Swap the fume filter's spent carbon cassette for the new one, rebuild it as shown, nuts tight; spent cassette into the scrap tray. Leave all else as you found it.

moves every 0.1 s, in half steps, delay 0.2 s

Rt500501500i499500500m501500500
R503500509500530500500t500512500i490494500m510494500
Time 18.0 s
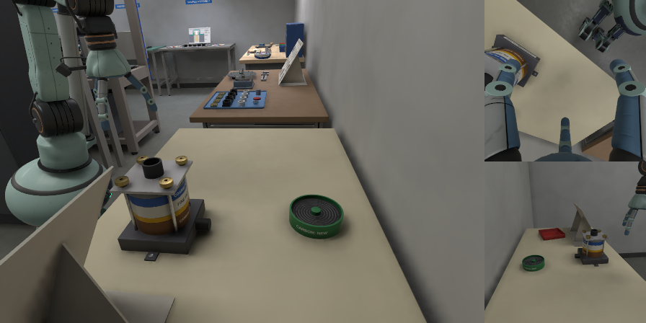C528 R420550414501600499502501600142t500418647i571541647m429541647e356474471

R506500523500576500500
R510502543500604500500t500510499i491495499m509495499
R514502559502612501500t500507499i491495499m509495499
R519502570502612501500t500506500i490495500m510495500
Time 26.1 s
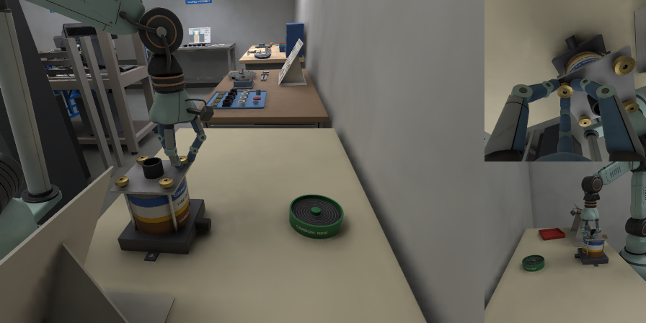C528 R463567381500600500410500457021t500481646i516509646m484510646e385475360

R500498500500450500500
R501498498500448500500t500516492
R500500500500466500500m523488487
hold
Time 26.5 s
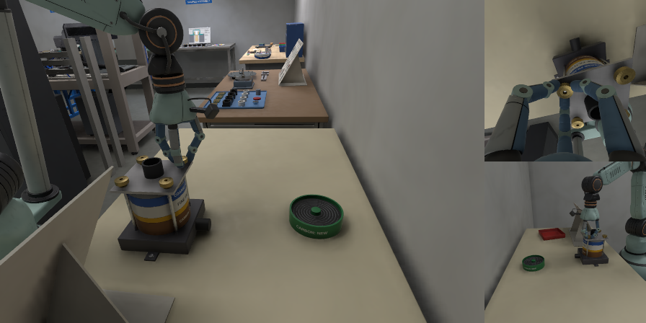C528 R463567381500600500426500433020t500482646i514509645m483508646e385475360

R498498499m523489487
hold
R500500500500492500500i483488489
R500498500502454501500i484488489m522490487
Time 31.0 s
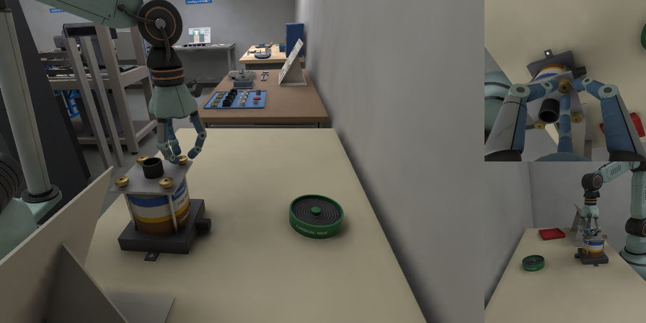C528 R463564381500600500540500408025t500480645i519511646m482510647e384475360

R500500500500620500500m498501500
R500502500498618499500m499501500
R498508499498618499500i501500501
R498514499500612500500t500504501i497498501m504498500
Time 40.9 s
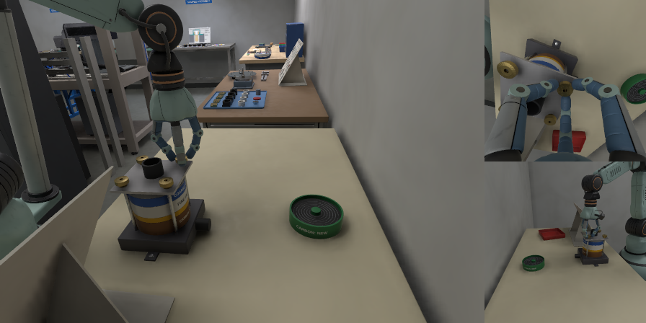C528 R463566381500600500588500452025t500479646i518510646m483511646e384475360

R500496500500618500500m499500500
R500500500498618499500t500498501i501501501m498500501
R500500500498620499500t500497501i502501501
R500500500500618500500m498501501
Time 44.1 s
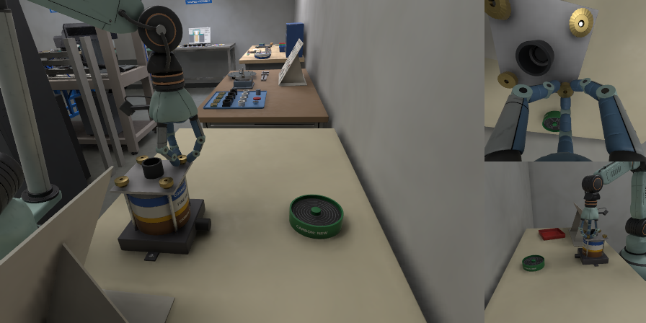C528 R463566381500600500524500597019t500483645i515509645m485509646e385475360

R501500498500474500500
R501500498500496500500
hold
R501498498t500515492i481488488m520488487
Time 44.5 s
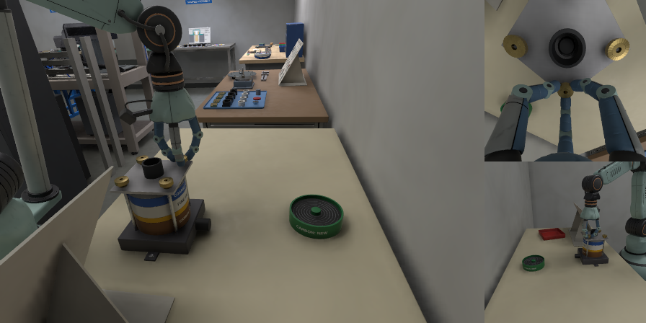C528 R463566381500600500483500598019t500483645i515509645m485510646e384475360

Rt500505498i493495497m507496497
R503496499500510500500t500499500i501500500m499500500
R503496499500550500500t500497500i502501500m498501500
R502498501498594499500
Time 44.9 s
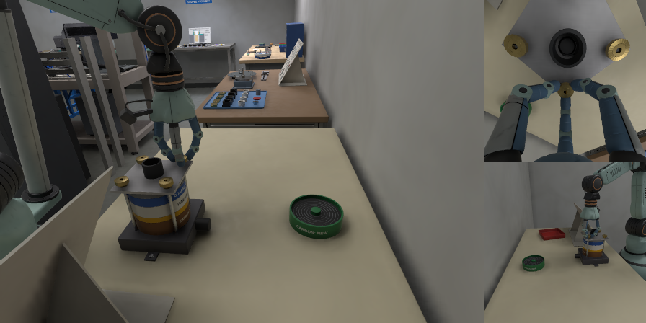C528 R463566381500600500485500599022t500482645i517510646m484510646e384475360

R500498500498616499500
R500498500500618500500t500501500
R500500500500618500500t500501500
R500500500500620500500i498500499
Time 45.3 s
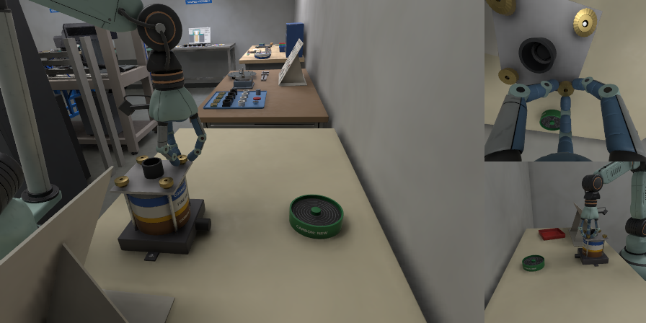C528 R463566381500600500558500581025t500480645i519510646m483511646e384475360

R500500500500620500500
R500500500500620500500
R502500501500618500500
R502500501500618500500t500501499
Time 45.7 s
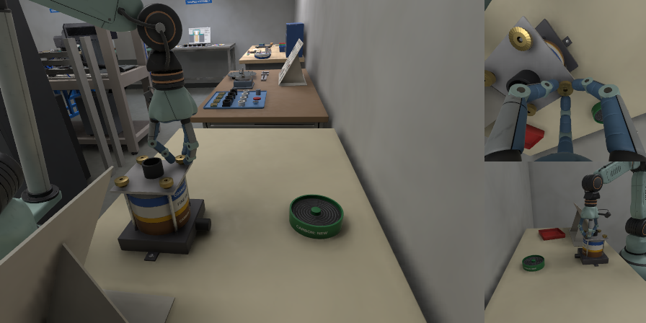C528 R463566381500600500600500505025t500480645i518510645m483511646e384475360

R500494500500618500500
R500488500498620499500t500502499
R500490500498618499500i501500500
R500496500500618500500
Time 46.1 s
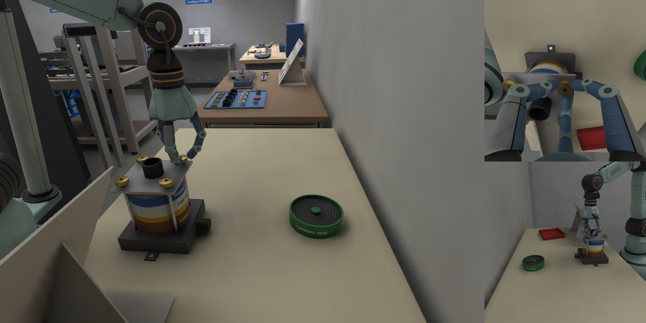C528 R463564381500600500567500426024t500480645i517510645m483511646e384475360

R500500500500616500500t500498501i502500501m498501500
R500500500500618500500t500497501i502501501
R500500500500618500500t500496501i502501501
R498502499500618500500t500497501m498500501
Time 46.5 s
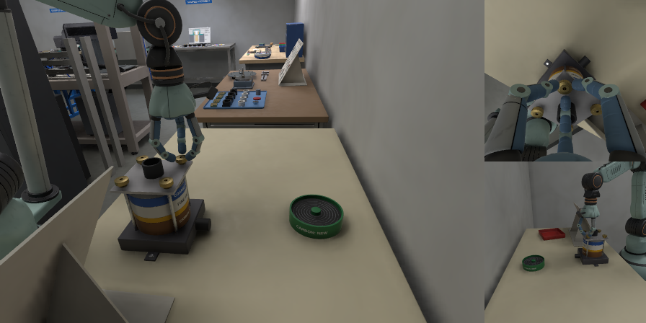C528 R463564381500600500485500401026t500480645i519511646m482511646e384475359

R500508500499620502500
R500512500497610501500t500503501i497498501m503498501
R500512500498568499500
R498508499t500505500i496498500m505497500
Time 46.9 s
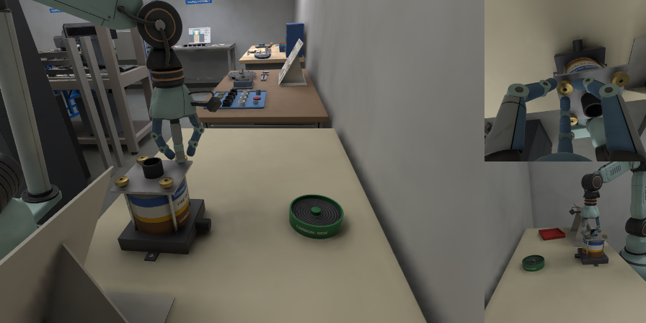C528 R463565381500600500415500447029t500477646i519511646m480511647e384475360

R498502499500492500500t500502499i497499498m504498498
R500500500500472500500t500508496i489494494m512493493
R500502500500436500500t500514493i483490490m519490489
R500500500502402501500t500515492i482489489m521489487
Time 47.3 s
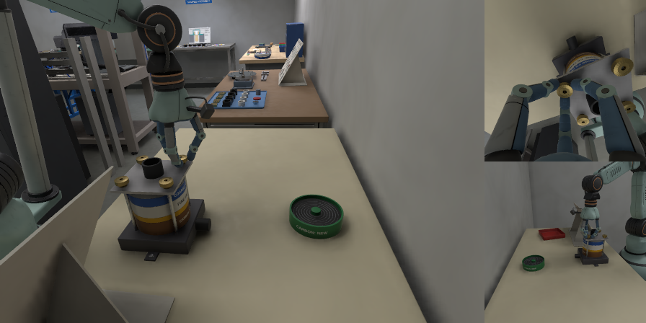C528 R463566381500600500415500448022t500481646i516509646m483509647e384475360

R500500500502386501500t500516492i481489488m521489487
R500500500500384500500t500518491i478488486m523487485
R500498500500386500500t500520489i476486484m526486483
R501498498502384501500t500521489i475486483m527485482
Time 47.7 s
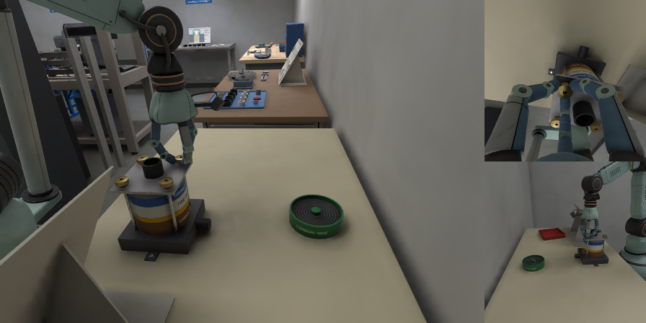C528 R463567381500600500476500403019t500482645i515508645m484509646e384475360

R499498497502386501500m526485482
R498498499501384498500
R498498499501384498500
R499498497502384501500
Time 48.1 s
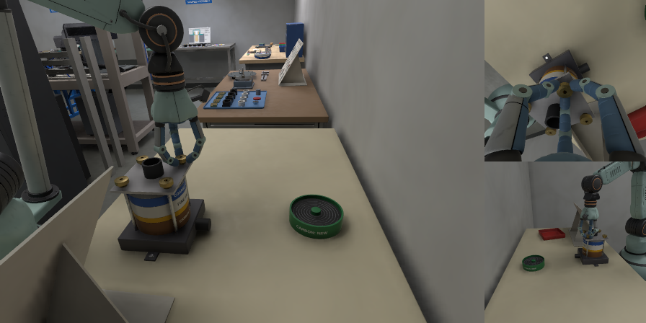C528 R463566381500600500558500419019t500482645i515508645m485509645e384475360

R499498497502384501500
R499498497500384500500
R499498497500384500500
R499498497500384500500
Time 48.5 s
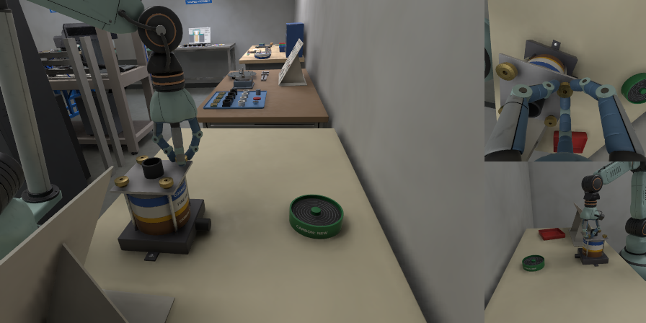C528 R463566381500600500600500492019t500482645i516508645m485509645e384475360

R499498497500382500500
R499498497500386500500
R501498498500386500500
R501498498500386500500
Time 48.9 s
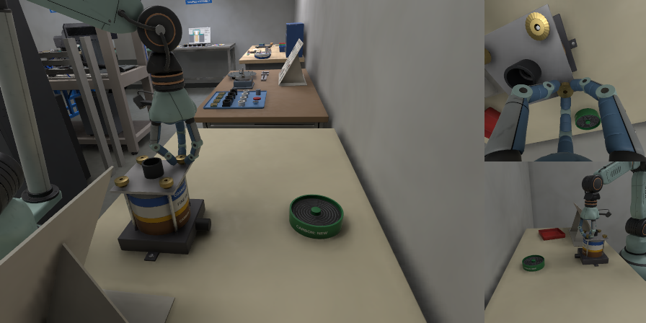C528 R463566381500600500570500571019t500483645i516508645m486509645e384475360

R499498497500386500500m524483483
R499498497500394500500
R501498498500430500500
hold
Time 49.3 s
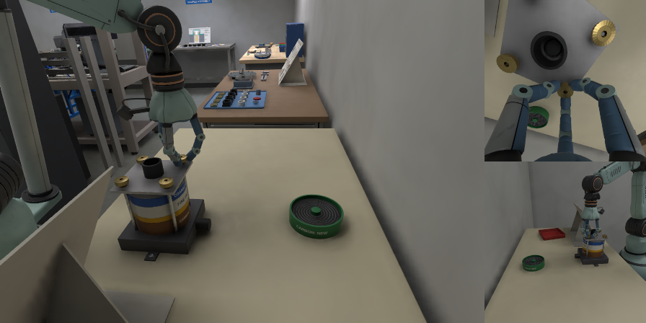C528 R463566381500600500494500600019t500483645i515509645m485509646e384475360

R501500498500496500500
hold
hold
R501496498t500515492i480489488m520488488
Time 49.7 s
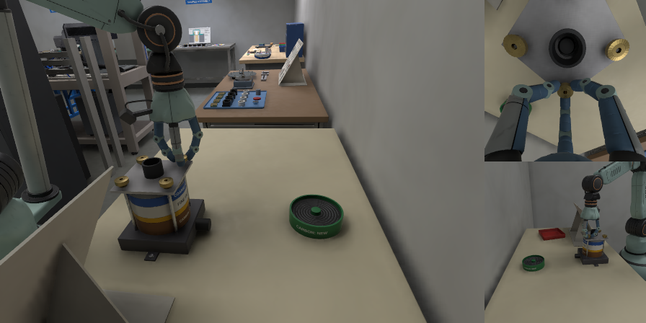C528 R463566381500600500483500598019t500483645i515509645m485509646e384475360

R503494499500510500500t500505498i493496497m507495497
R503496499500550500500t500499500i501500500m499500500
R503496499498594499500t500497500i502502500m497501500
R501496498498616499500
R500498500500620500500
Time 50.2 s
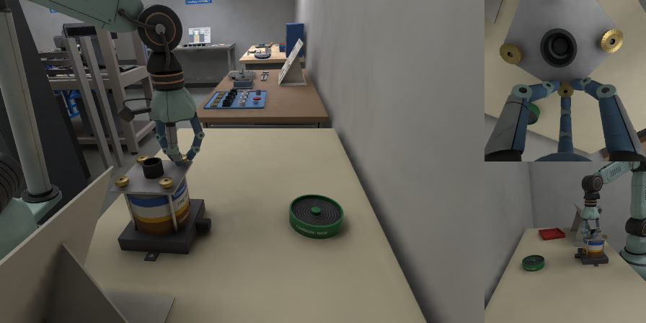C528 R463566381500600500518500598024t500481646i518509646m483510646e384475360

R500500500500618500500i499500499
R500502500500618500500
R500502500500618500500
R500500500500618500500
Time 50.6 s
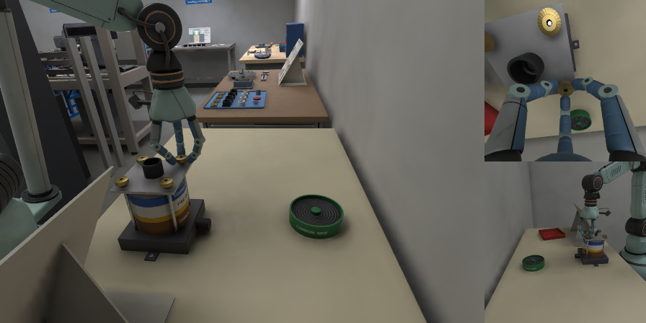C528 R463566381500600500588500548026t500479646i518510646m482510646e384475360

R500500500500618500500
R500498500500620500500t500501500
R500494500499618502500
R502488501500618500500
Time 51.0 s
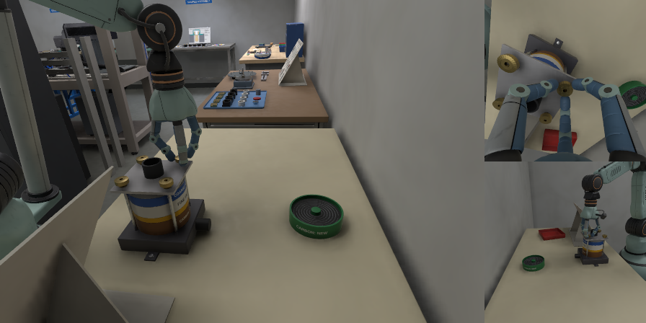C528 R463566381500600500592500462026t500479646i518510645m482510646e384475360

R502490501498620499500
R498496499498618499500
R498500499500618500500t500499500i501501501m499501500
R500502500500620500500t500498500m498501500
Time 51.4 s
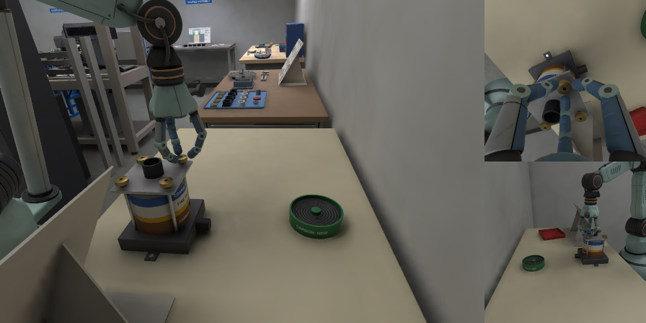C528 R463564381500600500529500404025t500480646i518510645m482510646e384475359

R500500500499618502500t500497501i502501501
R500502500499620502500
R500506500498620499500
R500512500498610499500t500505500i496498500m504498500
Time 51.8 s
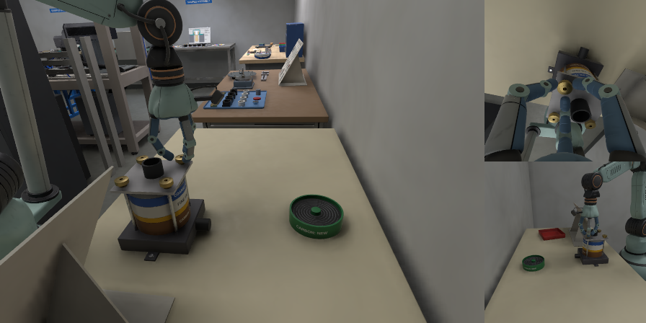C528 R463564381499600500444500417030t500477646i520511646m480511646e384475360

R500512500500568500500
R500508500500524500500t500505500i496498500
R498502499500492500500t500501500i499500500m501499500
R498502499500472500500t500507497i491495496m509494496
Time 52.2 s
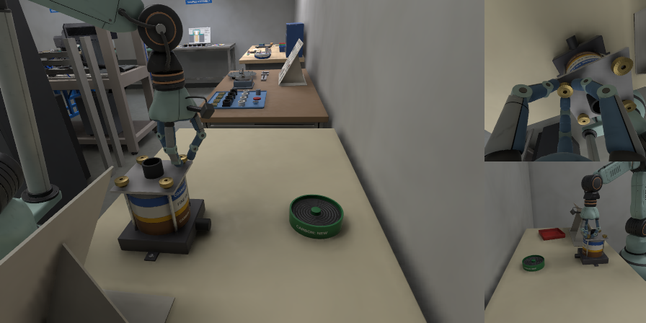C528 R463566381500600500410500456023t500481647i517510647m482510647e384475360

R500502500500434500500t500513493i484491490m517490490
R500500500500400500500t500516491i481489488m521489488
R500500500500386500500t500517491i481488488m521489487
R498500499500382500500t500518490i479487486m524488485
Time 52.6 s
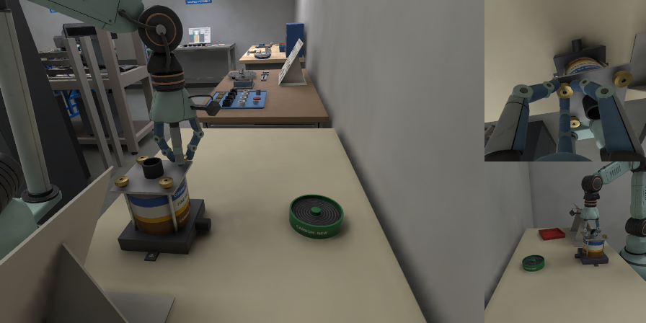C528 R463566381500600500439500421020t500482646i514509645m483509646e384475360

R498498499502382501500t500520489i477486484m526487483
R498498499502380501500t500522488i476485483m527486482
R499498497502380501500
R499498497500380500500
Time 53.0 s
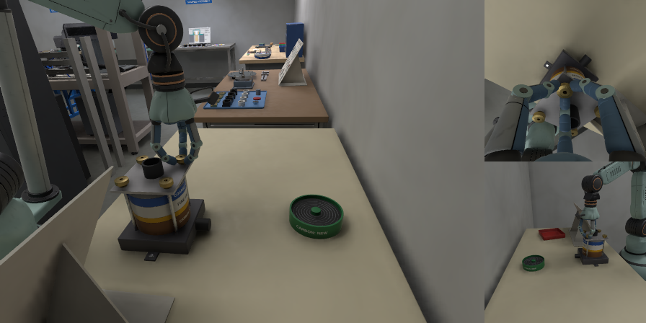C528 R463566381500600500522500402019t500482646i515508645m484509645e385475360

R499498497500382500500
R499498497502384501500
R499498497502382501500
R499498497500382500500
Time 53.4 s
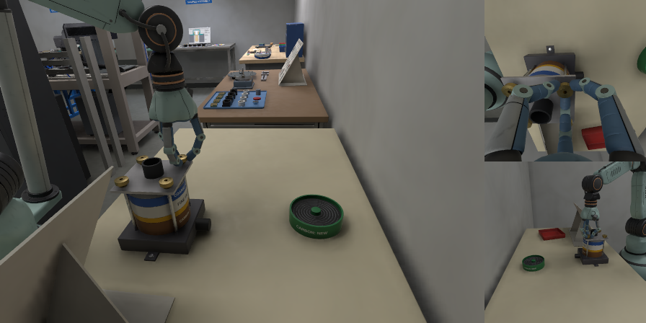C528 R463566381500600500590500456019t500482646i515507645m485509645e384475360

R499498497500382500500i474487483m524485483
R499498497502382501500
R501498498502382501500
R501496498500380500500
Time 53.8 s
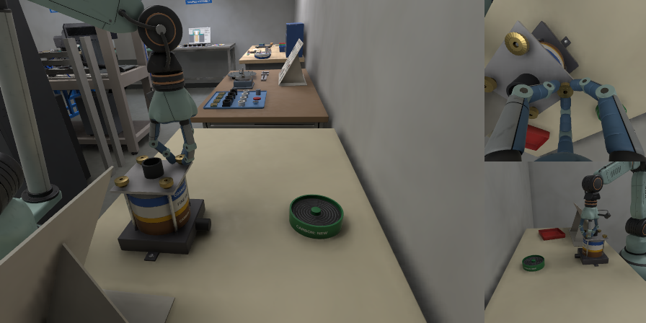C528 R463566381500600500591500541019t500483646i515508645m485509645e384475360

R501494498500380500500
R501492498502382501500
R501494498503382499500
R501494498501388498500
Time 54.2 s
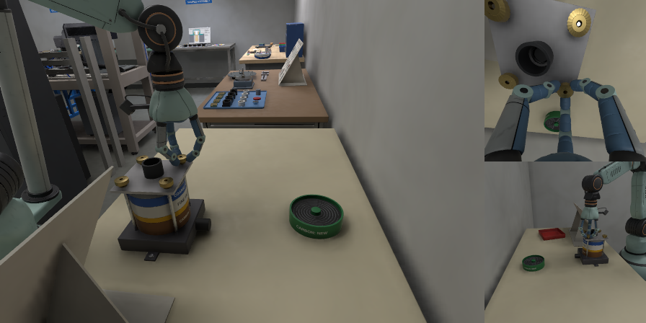C528 R463566381500600500526500597019t500483646i515508645m485509645e384475360

R500498500500430500500
R500500500500474500500
Rt500519490i477487485m522486485
Rt500514493i482490490m517489490
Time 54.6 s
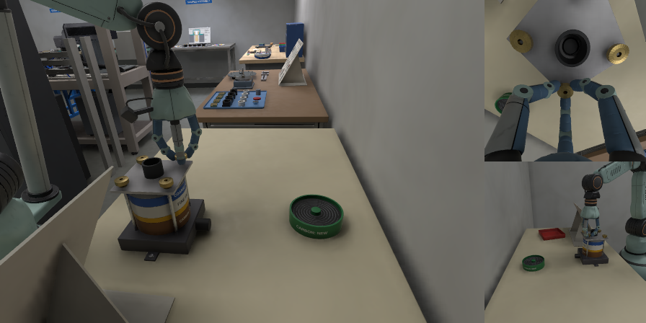C528 R463565381500600500473500596019t500483646i515508646m485509645e384475360

R500496500500502500500t500513494i484491491m515490491
R502474501500514500500t500511495i486493493m513491493
R506452506500530500500t500510496i488494494m512492494
R517452528497554501500t500509496i489495495m511493495
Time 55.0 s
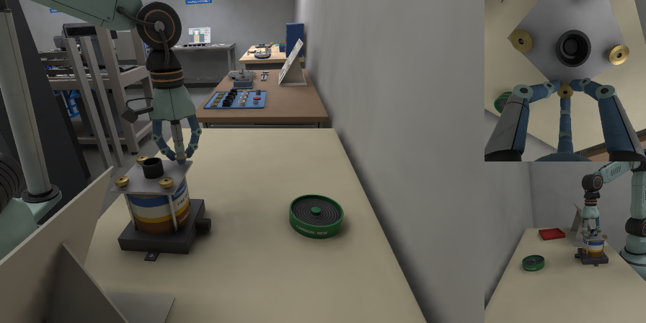C528 R463563381500600500477500597020t500482646i515508646m484509646e383475359

R533468555497574501500i490494495m511493494
R550494580500584500500t500510495i489494494m512493493
R557522592500586500500t500511495i488493494m513492493
R552554584500586500500
